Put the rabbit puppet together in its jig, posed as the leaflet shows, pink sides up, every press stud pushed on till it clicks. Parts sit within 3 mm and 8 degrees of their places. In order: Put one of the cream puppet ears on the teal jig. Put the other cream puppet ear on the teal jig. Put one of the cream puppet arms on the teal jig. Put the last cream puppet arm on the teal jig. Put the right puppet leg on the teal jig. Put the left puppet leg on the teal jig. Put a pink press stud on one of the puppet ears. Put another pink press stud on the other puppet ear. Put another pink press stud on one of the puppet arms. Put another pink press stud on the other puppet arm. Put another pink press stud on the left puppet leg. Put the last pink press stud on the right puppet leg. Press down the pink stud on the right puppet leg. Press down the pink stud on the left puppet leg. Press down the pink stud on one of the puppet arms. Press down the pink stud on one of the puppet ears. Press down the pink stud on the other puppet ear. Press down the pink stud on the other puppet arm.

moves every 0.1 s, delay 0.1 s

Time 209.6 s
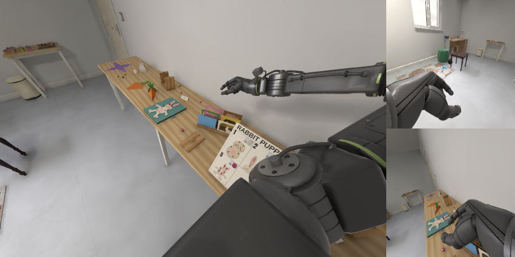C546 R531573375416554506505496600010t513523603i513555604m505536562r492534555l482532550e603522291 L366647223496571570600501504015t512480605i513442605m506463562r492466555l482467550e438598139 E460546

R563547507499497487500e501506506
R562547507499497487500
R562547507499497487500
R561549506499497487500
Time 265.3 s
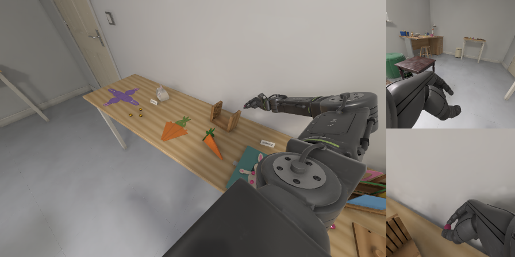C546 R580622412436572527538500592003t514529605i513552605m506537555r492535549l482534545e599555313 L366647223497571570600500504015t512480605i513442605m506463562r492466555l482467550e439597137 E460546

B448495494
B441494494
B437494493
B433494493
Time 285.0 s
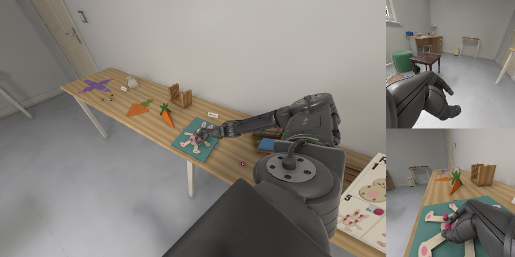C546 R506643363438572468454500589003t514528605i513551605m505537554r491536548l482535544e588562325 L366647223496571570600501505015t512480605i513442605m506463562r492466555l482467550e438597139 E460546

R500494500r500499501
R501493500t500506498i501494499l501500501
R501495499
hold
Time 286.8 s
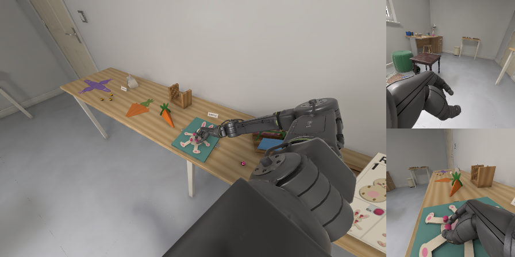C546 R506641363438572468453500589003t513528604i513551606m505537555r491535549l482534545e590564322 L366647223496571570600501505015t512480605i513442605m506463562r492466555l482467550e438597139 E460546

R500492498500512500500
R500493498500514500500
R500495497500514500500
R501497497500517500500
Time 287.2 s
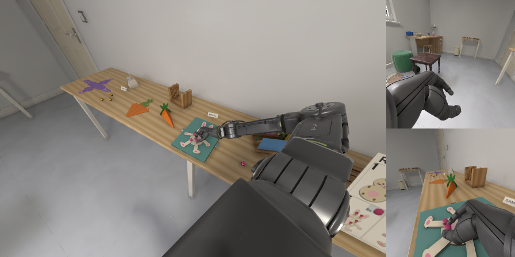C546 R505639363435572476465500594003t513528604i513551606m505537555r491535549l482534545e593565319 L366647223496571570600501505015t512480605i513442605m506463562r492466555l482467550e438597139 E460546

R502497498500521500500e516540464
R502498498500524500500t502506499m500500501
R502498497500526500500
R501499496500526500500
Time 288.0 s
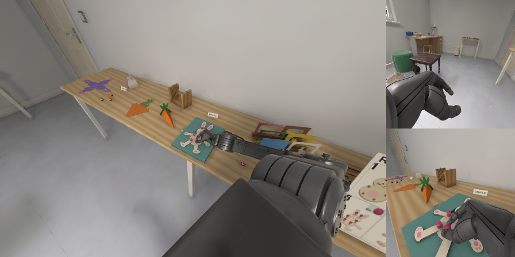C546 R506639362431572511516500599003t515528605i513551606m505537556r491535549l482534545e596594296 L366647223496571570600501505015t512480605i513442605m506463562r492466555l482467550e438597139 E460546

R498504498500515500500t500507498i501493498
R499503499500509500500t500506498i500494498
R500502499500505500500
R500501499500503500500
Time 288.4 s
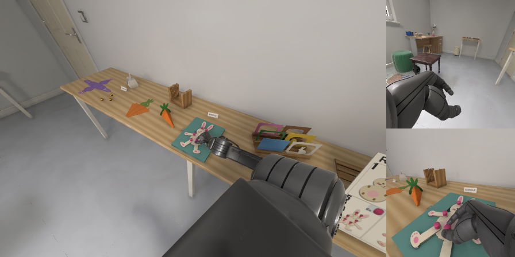C546 R506640362434572522532500595003t514528605i513551605m505537556r491535549l482534545e590605289 L366647223496571570600501505015t512480605i513442605m506463562r492466555l482467550e438597139 E460546

hold
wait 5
R501500500
R501501501
hold
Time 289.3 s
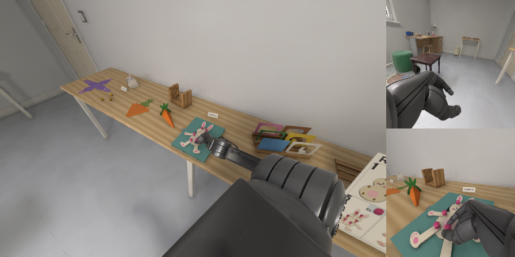C546 R505640362435572524534500594003t514528604i513551605m506537556r491535549l482534545e589607288 L366647223496571570600501505015t512480605i513442605m506463562r492466555l482467550e438597139 E460546

hold
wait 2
R501501500
R501503500
R502504500
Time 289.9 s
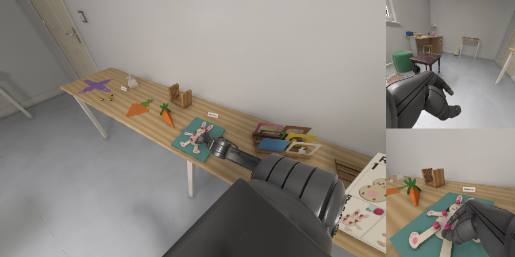C546 R506641362435572524534500594003t514528604i513551605m506537556r491535549l482534545e589607288 L366647223496571570600501505015t512480605i513442605m506463562r492466555l482467550e438597139 E460546

R501505500
R501505500
R500505500
R500505500
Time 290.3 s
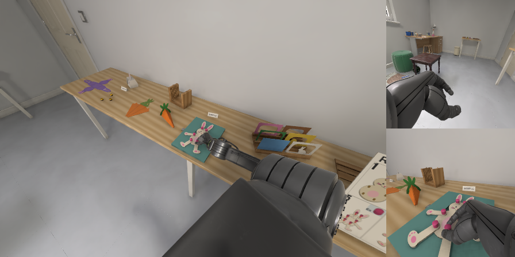C546 R506642362435572524534500594003t514528604i513551605m506537556r491535549l482534545e589607287 L366647223496571570600501505015t512480605i513442605m506463562r492466555l482467550e438597139 E460546

R500504500
R500504500
hold
R501501500
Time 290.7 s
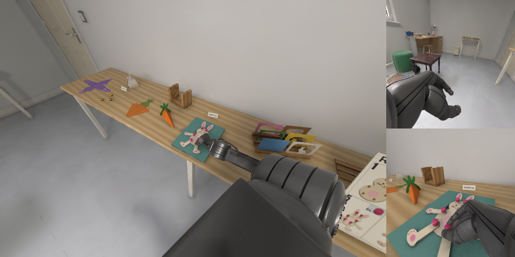C546 R506644362435572524534500594003t514528604i513551605m506537556r491535549l482534545e588608287 L366647223496571570600501505015t512480605i513442605m506463562r492466555l482467550e438597139 E460546

hold
hold
hold
hold
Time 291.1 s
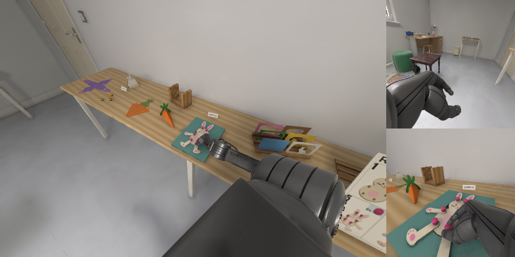C546 R506644362435572524534500594003t514528604i513551605m506537556r491535549l482534545e588608286 L366647223496571570600501505015t512480605i513442605m506463562r492466555l482467550e438597139 E460546

Rt499504499i500496499
Rt500501500i500499500
Rt500499500i500501500
Rt500499500i500501500
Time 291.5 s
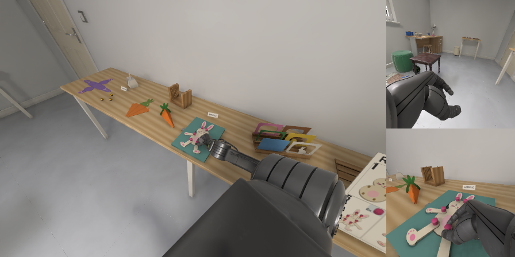C546 R506644362435572524534500594004t514528605i513552605m506537556r491535549l482534545e588608286 L366647223496571570600501505015t512480605i513442605m506463562r492466555l482467550e438597139 E460546

Rt500498500i500502500
Rt501497500i500503500
Rt500494500i500505500m500500501r500500501l500500501
Rt499495500m500499503r500500502l500499503
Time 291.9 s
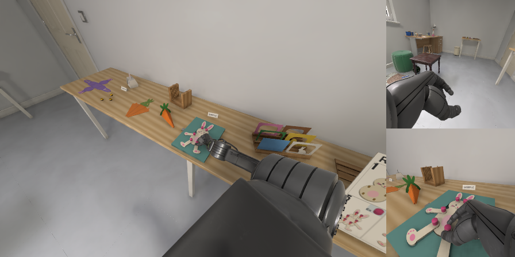C546 R506644362435572524534500594008t514525605i513554605m506537556r491535550l482534545e588608286 L366647223496571570600501505015t512480605i513442605m506463562r492466555l482467550e438597139 E460546

Rm500499504r500500503l500499503
Rm500500504l500499503
R500498500t499498500i499502500m500500502r500500502
R500492500501499498500t499492500i499507500m500500502r500500502
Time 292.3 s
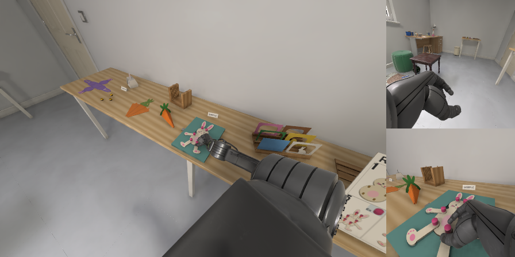C546 R506644362435572524534500594014t513521605i513558605m506536560r491535553l482533548e588608286 L366647223496571570600501505015t512480605i513442605m506463562r492466555l482467550e438597139 E460546

R499485501501496494500t500487500i500513500l501500501
R497479506503492486500t500483500i500516500
R496477511505488478500t500482500i500518500r500499501e505471544
R495480514507485472500t500482499i500517499l500500501
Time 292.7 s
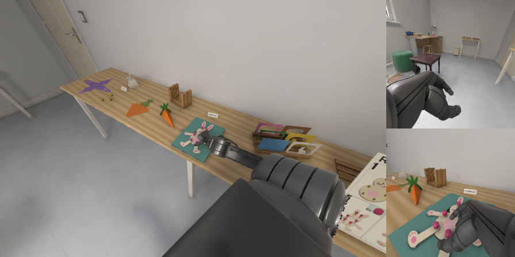C546 R505640363440577522529495596036t513506605i512573606m506536562r491535554l482533549e589605290 L366647223496571570600501505015t512480605i513442605m506463562r492466555l482467550e438597139 E460546

R494484516509483470500t500486498i501513498
R494488516511482469500r500500501
R494490517513482471500
R494491516514484473500
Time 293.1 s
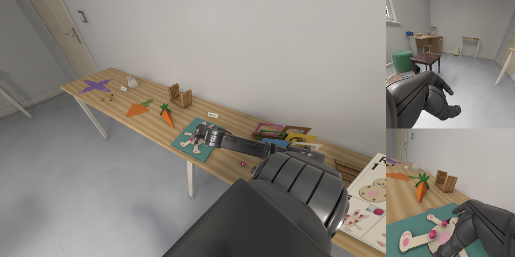C546 R504635368464591522507479598060t513490603i513589604m506536562r491534555l482533550e589597305 L366647223496571570600501505015t512480605i513442605m506463562r492466555l482467550e438597139 E460546

R495493515514486478500
R496495512511489484500
R498497508507493490500
R499498505504496494500
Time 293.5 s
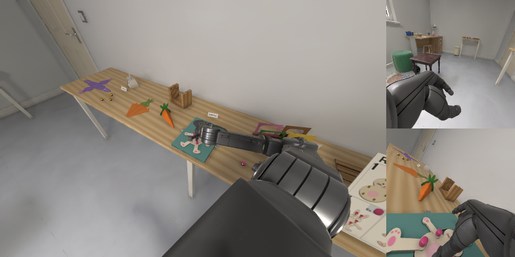C546 R503633373483593531486466593061t513489603i513589604m506536562r492534556l482533550e586594311 L366647223496571570600501505015t512480605i513442605m506463562r492466555l482467550e438597139 E460546

R500499502502498497500
hold
hold
hold
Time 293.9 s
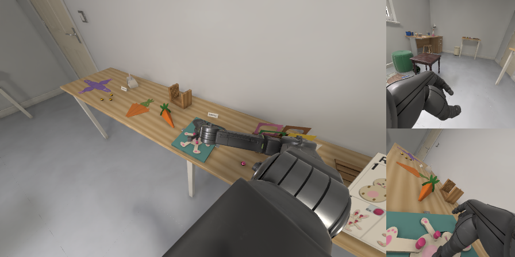C546 R503633374485593533482464592061t513489603i513589604m506536562r492534556l482533550e585593312 L366647223496571570600501505015t512480605i513442605m506463562r492466555l482467550e438597139 E460546

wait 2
R500503499
R500507499501500500500
R500511499
R500511499
R500510499
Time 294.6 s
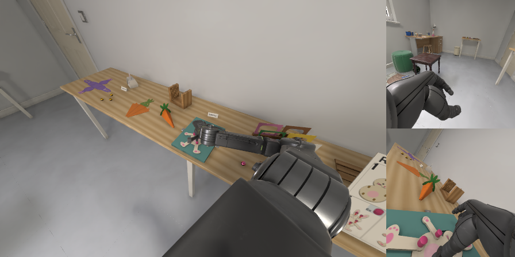C546 R503635374486593534482464591061t513489603i513589604m506536562r492534556l482533550e585594312 L366647223496571570600501505015t512480605i513442605m506463562r492466555l482467550e438597139 E460546

R500509500
R500508500
R500509501
R500511501
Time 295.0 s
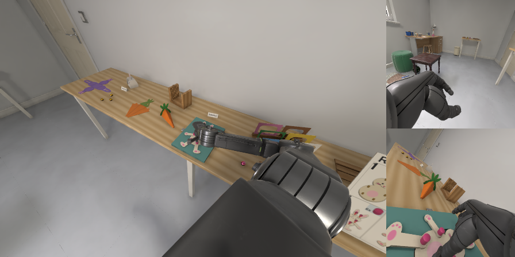C546 R503637375485593534482464591061t512489603i513589604m506536562r492534556l482533550e584596311 L366647224496571570600501505015t512480605i513442605m506463562r492466555l482467550e438597139 E460546

R500514502
R500516503
R501517503e497506497
R501517503502500500500t502501501
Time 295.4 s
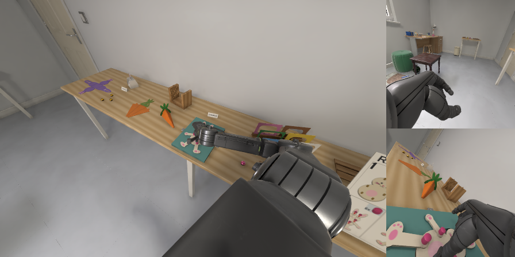C546 R502638375486593532481465592062t511489603i513589604m506536562r492534556l482533550e583596312 L366648224496571571600501505015t512480605i513442605m506463562r492466555l482467550e438598140 E460546

hold
R501517503
Rt503501501
hold
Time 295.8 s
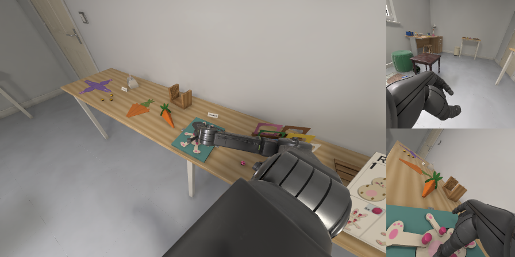C546 R502638376486594531481467592062t512489603i513589604m506536562r492534556l482533550e583595314 L366648224496571571600501505015t512480605i513442605m506463562r492466555l482467550e438598140 E460546

Rt503502501
hold
hold
Rt503502501
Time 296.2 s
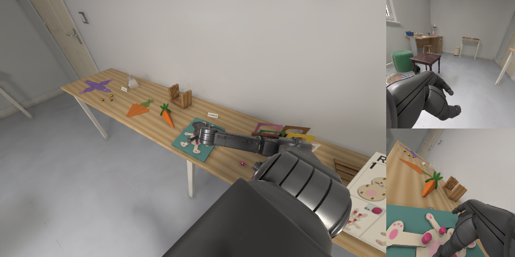C546 R502638376486594530481467593061t512489603i513589604m506536562r492534556l482533550e583595314 L366648224496571571600501505015t512480605i513442605m506463562r492466555l482467550e438598140 E460546

Rt503503501
hold
hold
hold
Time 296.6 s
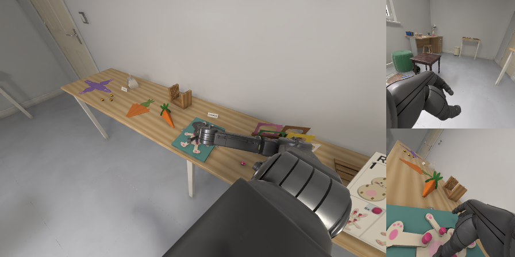C546 R502638376486594530481467593061t512489603i513589604m506536562r492534556l482533550e583595314 L366648224496571571600501505015t512480605i513442605m506463562r492466555l482467550e438598140 E460546

Rt504503501
hold
hold
hold
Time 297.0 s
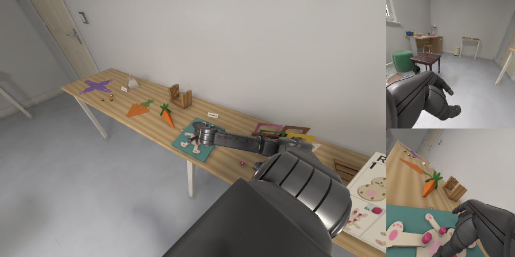C546 R502638376486594530481467593061t512489603i513589604m506536562r492534556l482533550e583595314 L366648224496571571600501505015t512480605i513442605m506463562r492466555l482467550e438598140 E460546

Rt504504501
hold
R501512502
R501507501
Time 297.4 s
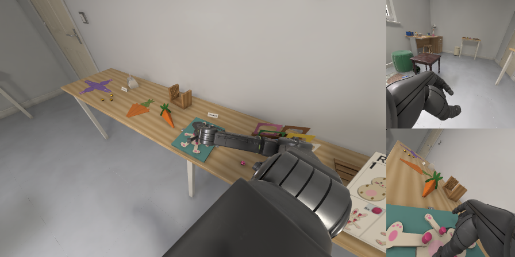C546 R502638376487594530481467593061t512489603i513589604m506536562r492534556l482533550e583595314 L366648224496571571600501505015t512480605i513442605m506463562r492466555l482467550e438598140 E460546

R501503500
R501498499
R501494499
R500491500t503503501
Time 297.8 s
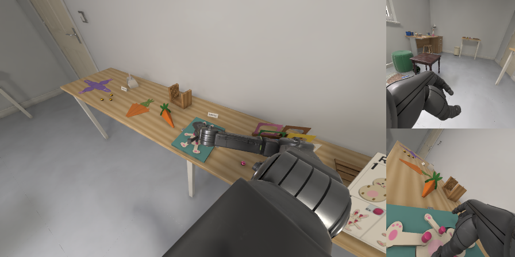C546 R503637374486594532481466592060t514491603i513589604m506536562r492534556l482533550e584595312 L366647223496571570600501505015t512480605i513442605m506463562r492466555l482467550e438597139 E460546

R494491503t500501501
R489494507t498498500
R483498511t497497499
R480500514
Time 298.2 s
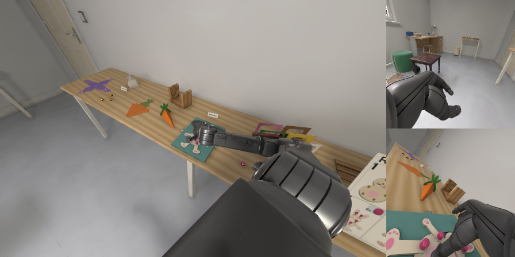C546 R501635375486593534481464591058t515492604i513589604m506536562r492534556l482533550e583596312 L366647223496571570600501505015t512480605i513442605m506463562r492466555l482467550e438597139 E460546

R482503512
R487505508
R493507504
R498508502
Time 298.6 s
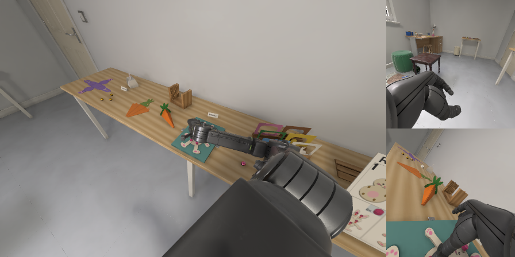C546 R495636379486593534481464591061t513490603i513589604m506536562r492534556l482533550e577600314 L366647223496571570600501505015t512480605i513442605m506463562r492466555l482467550e438597139 E460546

R500507501
R500508501
R500510501
R500513502
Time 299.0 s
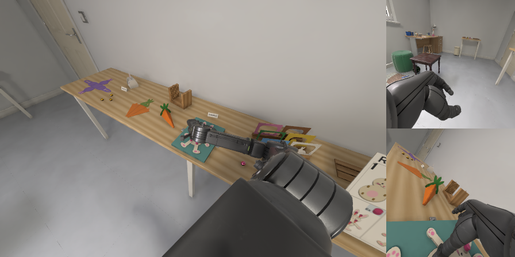C546 R495637380486593534481464591061t512489603i513589604m506536562r492534556l482533550e575601314 L366647224496571570600501505015t512480605i513442605m506463562r492466555l482467550e438597139 E460546

R501515502
R501516502t501502501
R501516502
Rt501503501
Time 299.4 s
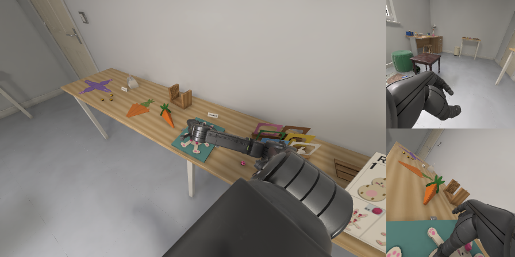C546 R494638381486594532481465592062t512488602i513589604m506536562r492534556l482533550e575602315 L366648224496571571600501505015t512480605i513442605m506463562r492466555l482467550e438598140 E460546

Rt502503501
hold
Rt502503501
Rt502501500
Rt502498499
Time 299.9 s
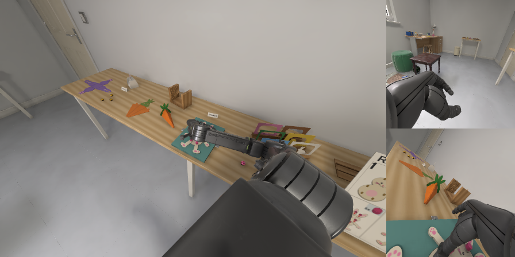C546 R494639381486594531481467592061t512489602i513589604m506536562r492534556l482533550e575602315 L366648224496571571600501505015t512480605i513442605m506463562r492466555l482467550e438598140 E460546

Rt502496499
hold
hold
R502508500
R502504499
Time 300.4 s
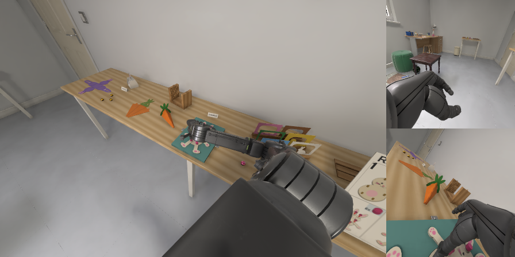C546 R494639381486594532481466592062t512488601i513589604m506536562r492534556l482533550e575602315 L366648224496571571600501505015t512480605i513442605m506463562r492466555l482467550e438598140 E460546

R502499498
R501495497t501496499e504497500
R501492497
R501489499
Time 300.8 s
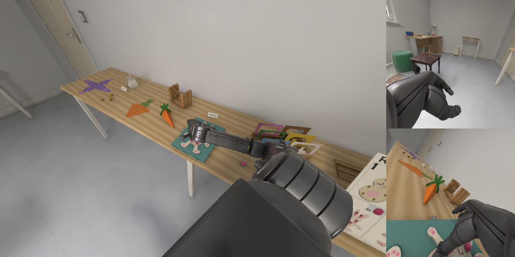C546 R495638380486594532481465592062t513488602i513589604m506536562r492534556l482533550e575601314 L366647223496571570600501505015t512480605i513442605m506463562r492466555l482467550e438597139 E460546

R504491506t500501501
R507494514t499503502
R511498523t499504502
R513499527
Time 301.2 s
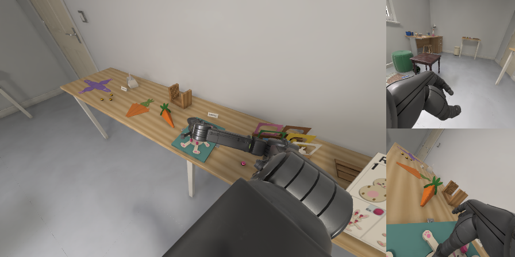C546 R496635381486593534481464591063t514487602i513589604m506536562r492534556l482533550e576599315 L366647223496571570600501505015t512480605i513442605m506463562r492466555l482467550e438597139 E460546

R511502524
R508506516
R504508509
R502508504
